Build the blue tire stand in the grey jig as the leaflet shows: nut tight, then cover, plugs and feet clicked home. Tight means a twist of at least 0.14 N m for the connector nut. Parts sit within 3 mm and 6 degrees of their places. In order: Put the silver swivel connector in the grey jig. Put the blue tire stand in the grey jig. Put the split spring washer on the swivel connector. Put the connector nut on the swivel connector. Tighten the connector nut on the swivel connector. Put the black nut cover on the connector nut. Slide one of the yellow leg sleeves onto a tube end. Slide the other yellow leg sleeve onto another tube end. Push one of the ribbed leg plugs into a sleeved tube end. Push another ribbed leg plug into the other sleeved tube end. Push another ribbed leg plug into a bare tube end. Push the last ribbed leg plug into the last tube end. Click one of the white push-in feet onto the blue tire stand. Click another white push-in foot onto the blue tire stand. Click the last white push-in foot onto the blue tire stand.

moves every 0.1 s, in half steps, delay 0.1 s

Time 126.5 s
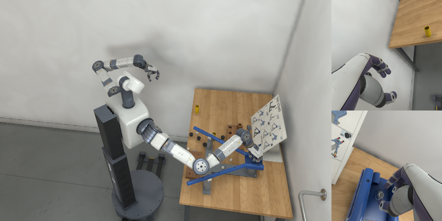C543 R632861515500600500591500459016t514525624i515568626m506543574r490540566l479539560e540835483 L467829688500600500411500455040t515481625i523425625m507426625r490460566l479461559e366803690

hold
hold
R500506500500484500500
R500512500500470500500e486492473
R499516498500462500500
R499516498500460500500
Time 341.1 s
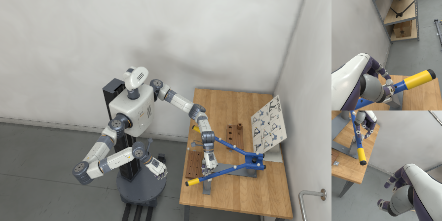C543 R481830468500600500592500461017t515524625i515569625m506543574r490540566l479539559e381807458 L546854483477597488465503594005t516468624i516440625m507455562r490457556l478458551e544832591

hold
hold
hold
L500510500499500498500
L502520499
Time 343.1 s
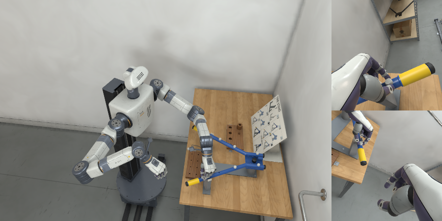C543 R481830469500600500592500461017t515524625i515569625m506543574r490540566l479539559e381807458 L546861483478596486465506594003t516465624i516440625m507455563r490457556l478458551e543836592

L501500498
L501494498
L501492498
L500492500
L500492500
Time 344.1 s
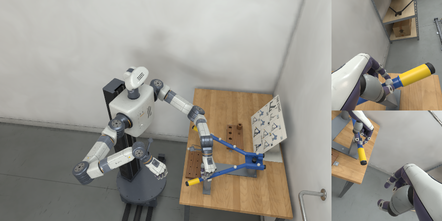C543 R481830468500600500592500461017t515524625i515569625m506543574r490540566l479539559e381807458 L546860482477597487465504594004t515467624i516440626m507455563r490457556l478458551e543835592

Lt500503500i500497500
Lt500504499i499495499
L500500500t500508499i499491499m500502503r500502503l501502502
Lt500507500i499494500m500503505r500501503l501503504
Lt500504501m500501509r500502507l500501504
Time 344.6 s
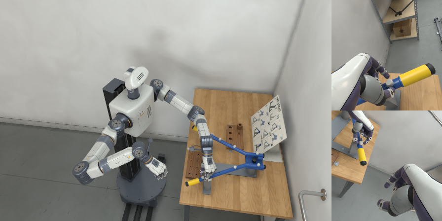C543 R481830468500600500592500461017t515524625i515569625m506543574r490540566l479539559e381807458 L546860482478597487465504593016t515475624i515431625m507457566r490458558l478460553e543835591

Lr500501505l500501502
Lt500499500i500501500m500500503r500500504l500500502
R501502504t500499500i500501500 L500496500t500499500m499499502r500500502
R511514524502500499500 L502476501r500500502l501500502
R524528549504500501500 L504454507
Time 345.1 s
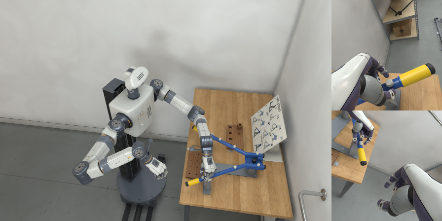C543 R482831470500600500592500461018t515524625i515570625m506543574r490540566l479539559e382807458 L546859482478597487465504594016t515475624i515431625m506457573r490459565l478460557e543835591

R538542577507502502500 L509440525500498500500m500500501r500500501l500500502
R546548591507502502500 L514442550501494498500l500500502
R550552598507502504500 L519456582503492497500e537488567
R551554600507502504500 L519468607503488497500
R551556600505502505500 L519480621505486496500
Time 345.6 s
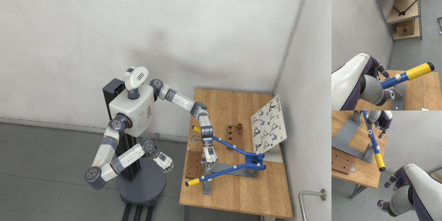C543 R492842491498600506591505460018t515524625i515570625m506543574r490540566l479539559e403813453 L549847497480597487460504592016t515475624i515431625m506457574r490459566l478461559e550831603

R551556600504502505500e629536495 L518486624505486496500
R551556600502500506500 L518486626507486496500
R550556598501500504500 L518488624507486496500
R551556600499502504500 L520484623507484496500e514486604
R551556600497502503500 L518484624507484496500
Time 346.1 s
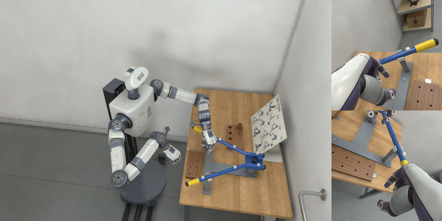C543 R504856515494599508591509459018t515524625i515570625m506543574r490540566l479539559e435823456 L553843527486598489449502586016t515475624i515431625m506457574r490459566l478461559e555832628

R553556602494502502500 L518482626507482496500
R553554600494500500500 L518482624509482495500
R551550600493500498500 L517480622509484493500
R551548600493500498500e603530581 L517478620509484493500
R551548602495500495500e595524588 L517478622507484494500
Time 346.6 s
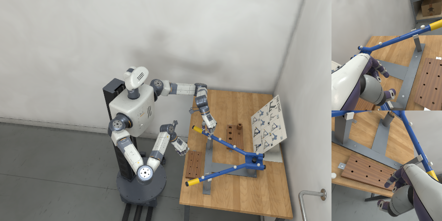C543 R517869540494600503590507458018t515524625i515570625m506543574r490540566l479539559e465833473 L558838557492599493437500577016t515475624i515431625m506457574r490459566l478461559e554827654

R551548602496500493500 L520478623507484496500
R551552600496500493500 L520478623507484496500
R547556593498498492500 L519478621507486494500
R536558571498498494500 L519476621507486494500
R523554546498500494500e518522541 L518478617505488495500
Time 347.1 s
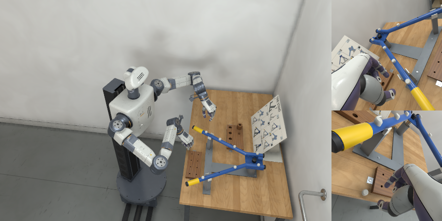C543 R528882563498600500591501458018t515524625i515570625m506543574r490540566l479539559e480841494 L563833587498600498427500568016t515475624i515431625m506457574r490459566l478461559e543819681

R512536520 L514480602505490496500
R504516505501500498500 L513484584503494497500
L508490550502496499500
hold
hold
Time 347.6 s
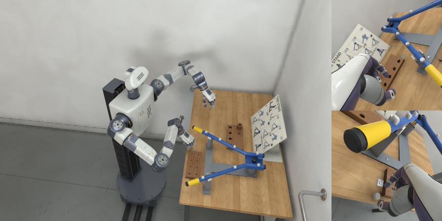C543 R530886565500600500591500458018t515524625i515570625m506543574r490540566l479539559e481842496 L565830604500600500423500564016t515475624i515431625m506457574r490459566l478461559e530811697

hold
hold
R501520502 L500498500
R501538502
R500550500
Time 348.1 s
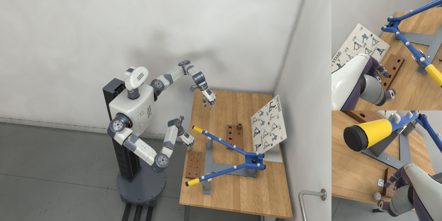C543 R530890565500600500591500458018t515524625i515570625m506543574r490540566l479539559e480844496 L565830604500600500423500564016t515475624i515431625m506457574r490459566l478461559e530811696

R500544500
R500528500
R500512500
hold
Rt500506500i500495500
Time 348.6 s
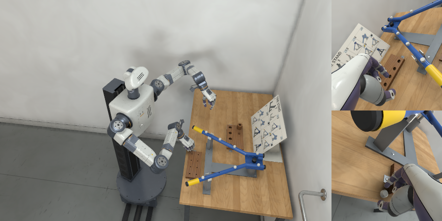C543 R530896565500600500591500458018t515524625i515570625m506543574r490540566l479539559e479847497 L565830604500600500423500564016t515475624i515431625m506457574r490459566l478461559e530811696

hold
Rt500506500i500495500
Rt500505500i500495500
Rt500505500i500495500
Rt500505500i500494500
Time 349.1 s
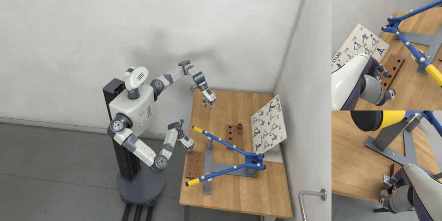C543 R530896565500600500591500458007t515532625i515563626m506543574r490540566l479539559e479847497 L565830604500600500423500564016t515475624i515431625m506457574r490459566l478461559e530811696

Rt500502499i500498499
Rt501506498i501494498m500500499r500500499
Rt501510497i502490497m500500497r500500497l500500498
Rt501512496i502489496
Rm500500497r500500497l501500497
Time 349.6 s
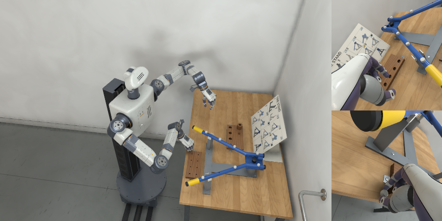C543 R530896565500600500591500458004t515533624i516561625m506544572r490540564l479539558e479847497 L565830604500600500423500564016t515475624i515431625m506457574r490459566l478461559e530811696

Ri501489497m500500497r500500497
Rt501512497m500500497r500500497l501501498
Rm500500497r500500497l500500498
hold
Rm500500497r500501497l500500498
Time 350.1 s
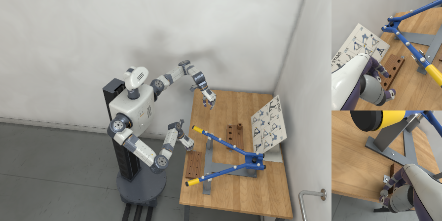C543 R530896565500600500591500458004t515533624i515561626m506544567r490540560l479539554e479847497 L565830604500600500423500564016t515475624i515431625m506457574r490459566l478461559e530811696

R501488498
R504468493500504500500t502512496m500500497r500501498l500501498e509480495
R514450475498510501500
R527440449498516499500m500501498r499501499l500501499
R541442424498520499500
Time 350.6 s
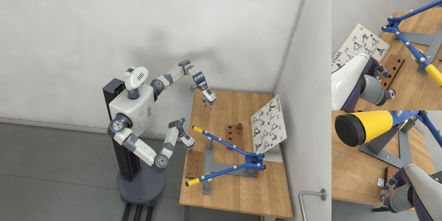C543 R533888561500600499588499453004t515533624i515561626m507544564r490541557l478541552e480842495 L565830604500600500423500564016t515475624i515431625m506457574r490459566l478461559e530811696

R548448410498524499500
R551454407498526501500i502488496r500501499l500501499e493464467
R552456405498528499500e494464471
R553456406498530499500e497464476
R551456407498532499500
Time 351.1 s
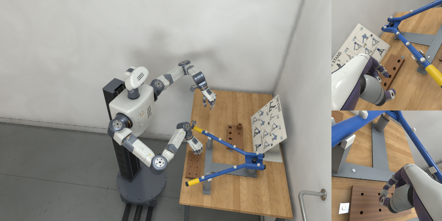C543 R545876538501600498576498435005t515533624i516561625m507545563r490542556l478542551e478834487 L565830604500600500423500564016t515475624i515431625m506457574r490459566l478461559e530811696

R551452407498532499500
R550450405495532497500
R552450409495530497500
R550448411496530499500e510462499
R550446411498530499500e516456504
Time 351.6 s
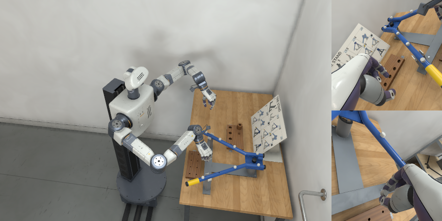C543 R558864516501600495556495417005t515533624i516561625m507545563r490542556l478542551e480826485 L565829604500600500423500564016t515475624i515431625m506457574r490459566l478461559e530811696

R550446409497528497500e513454503
R548452410497524497500
R547460414498522499500
R538480429498518499500
R528504453498512499500
